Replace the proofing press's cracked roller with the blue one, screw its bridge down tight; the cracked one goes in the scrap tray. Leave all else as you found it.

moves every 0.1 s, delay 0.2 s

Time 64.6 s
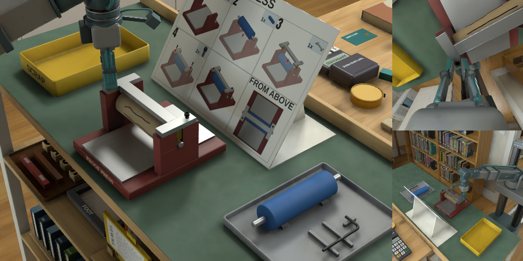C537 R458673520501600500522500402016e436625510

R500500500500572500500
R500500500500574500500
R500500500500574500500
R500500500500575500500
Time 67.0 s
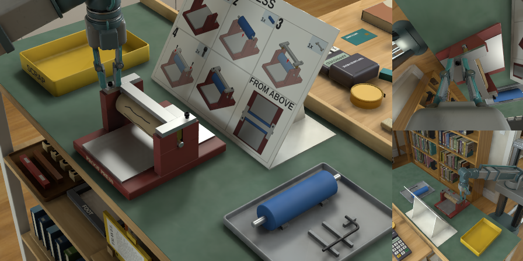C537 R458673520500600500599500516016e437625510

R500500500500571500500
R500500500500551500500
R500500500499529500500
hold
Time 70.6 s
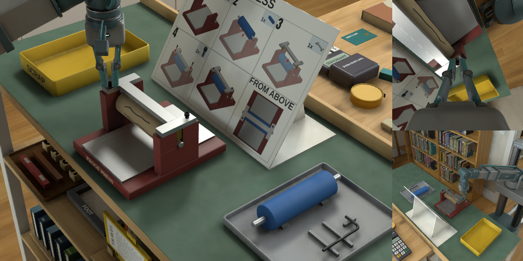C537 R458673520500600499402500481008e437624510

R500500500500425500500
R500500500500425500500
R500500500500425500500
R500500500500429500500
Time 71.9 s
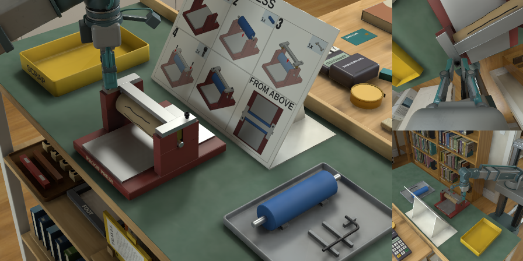C537 R458673520501600500522500403016e437624510

R500500500500565500500
R500500500500572500500
R500500500500574500500
R500500500500575500500
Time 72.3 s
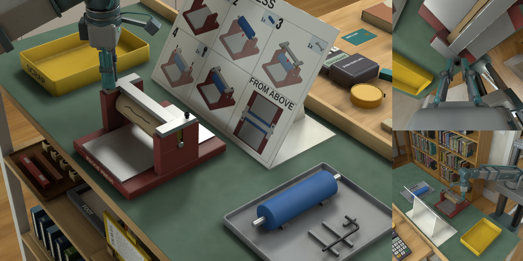C537 R458673520501600500484500401016e437624510

R500500500500575500500
R500500500500575500500
R500500500500574500500
R500500500500574500500
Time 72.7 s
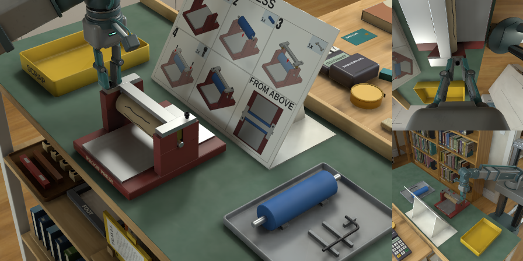C537 R458673520500600500416500446016e437624510

R500500500500574500500
R500500500500575500500
R500500500500575500500
R500500500500575500500
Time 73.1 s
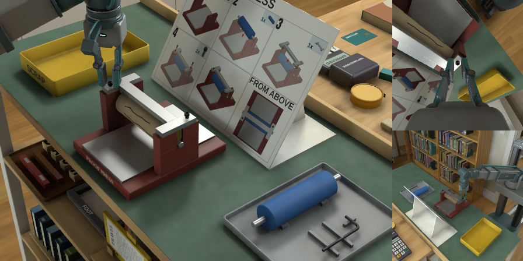C537 R458673520500600500403500525016e437624510

R500500500500575500500
R500500500500575500500
R500500500500575500500
R500500500500574500500
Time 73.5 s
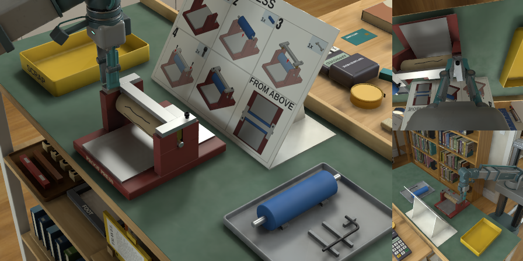C537 R458673520500600500454500589016e437624510

R500500500500574500500
R500500500500574500500
R500500500500575500500
R500500500500575500500
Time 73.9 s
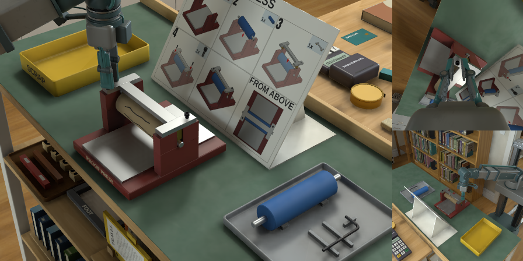C537 R458673520500600500535500594016e437624510

R500500500500575500500
R500500500500575500500
R500500500500575500500
R500500500500574500500
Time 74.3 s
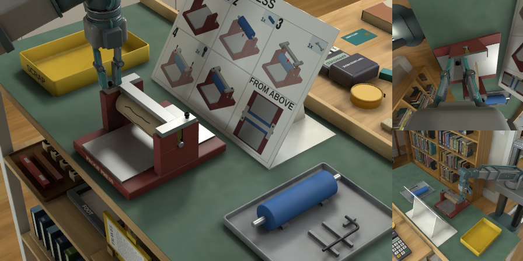C537 R458673520500600500593500536016e437624510

R500500500500574500500
R500500500500571500500
R500500500500552500500
hold
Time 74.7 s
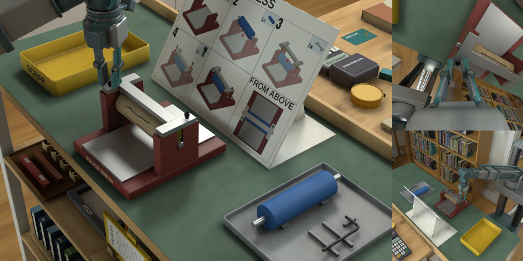C537 R458673520500600500589500455016e437624510

hold
R500500500500503500484
hold
hold
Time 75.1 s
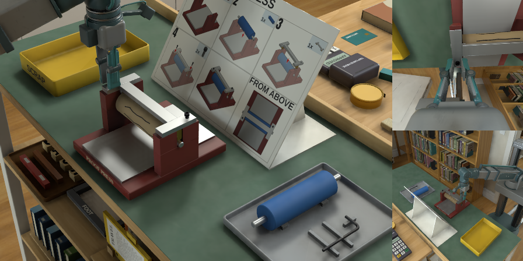C537 R458673520500600501561500421016e437624510

hold
hold
hold
hold
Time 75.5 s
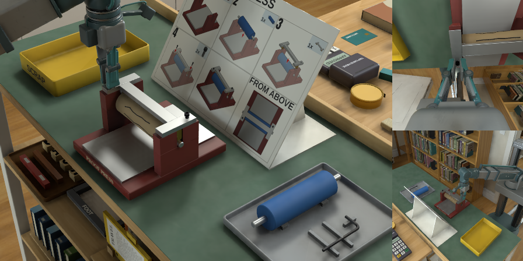C537 R458673520500600500560500420009e437624510

hold
R500500500500477500500
R500500500500453500500
R500500500500435500500
R500500500500428500500
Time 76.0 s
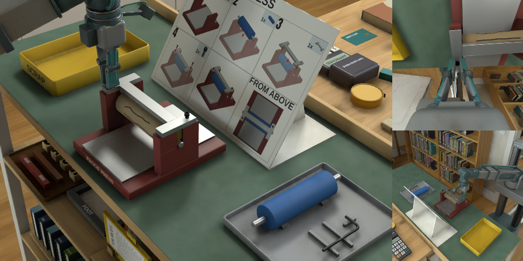C537 R458673520500600501564500423009e437624510

R500500500500426500500
R500500500500425500500
R500500500500426500500
R500500500500426500500
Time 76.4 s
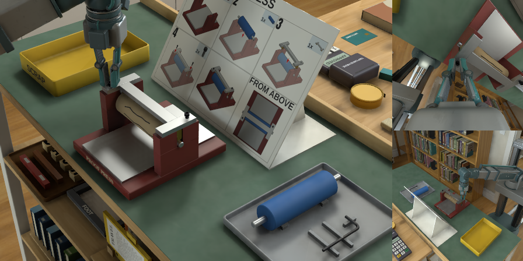C537 R458673520500600500599500488009e437624510

R500500500500426500500
R500500500500425500500
R501500500500425500500
R501500500500425500500
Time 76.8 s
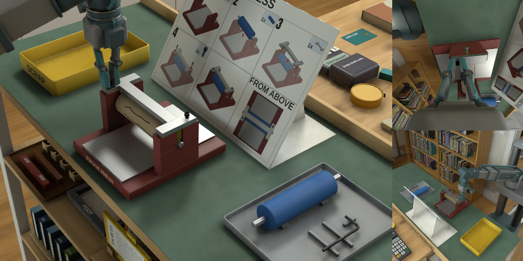C537 R458673520500600500576500565009e437624510

R501500500500425500500
R501500500500425500500
R501500500500425500500
R501500500500426500500
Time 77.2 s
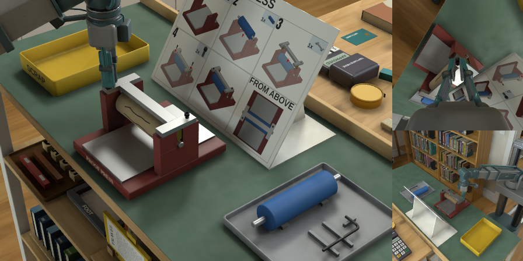C537 R458673520500600500502500600009e437624510

R501500500500426500500
R501500500500426500500
R501500500500425500500
R501500500500425500500
